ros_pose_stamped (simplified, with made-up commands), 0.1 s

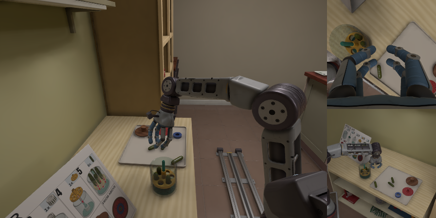R 801 108 149, 6 35 -93, 99 -14 1, 23, tips 18 -20 147, 18 19 147, -18 19 147, -18 -19 147. Base. Camera 271 539 626, 68 -60 -42, -67 -74 -3
pose: {position: {x: 0.8013, y: 0.1083, z: 0.1488}, orientation: {x: -0.742, y: -0.645, z: -0.141, w: 0.114}}
gripper: {position: 0.0231}
thumb: {thumb_x: 0.0184, thumb_y: -0.0196, thumb_z: 0.1466}
index: {index_x: 0.0184, index_y: 0.0195, index_z: 0.1466}
middle: {middle_x: -0.0184, middle_y: 0.0192, middle_z: 0.1471}
ring: {ring_x: -0.0184, ring_y: -0.0190, ring_z: 0.1468}
base: {forward: 0.0000, left: 0.0000, turn_left: 0.000}

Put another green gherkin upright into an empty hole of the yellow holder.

pose: {position: {x: 0.8231, y: 0.0787, z: 0.1426}, orientation: {x: -0.686, y: -0.698, z: -0.148, w: 0.139}}
gripper: {position: 0.0232}
thumb: {thumb_x: 0.0184, thumb_y: -0.0191, thumb_z: 0.1466}
index: {index_x: 0.0184, index_y: 0.0191, index_z: 0.1465}
middle: {middle_x: -0.0184, middle_y: 0.0193, middle_z: 0.1470}
ring: {ring_x: -0.0184, ring_y: -0.0191, ring_z: 0.1468}
